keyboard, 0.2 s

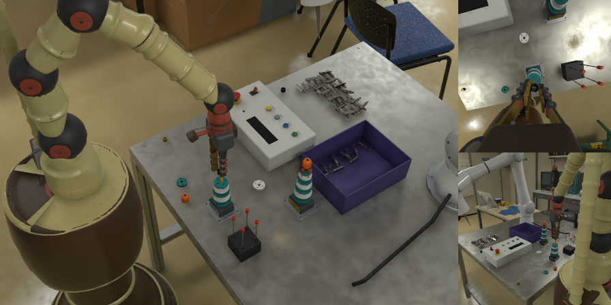R -33 1294 1099, 0 100 0, 39 0 -92, 17. Base. Camera 1498, 0 74 67, 100 1 0

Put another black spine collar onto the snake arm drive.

> f22 w1 x5
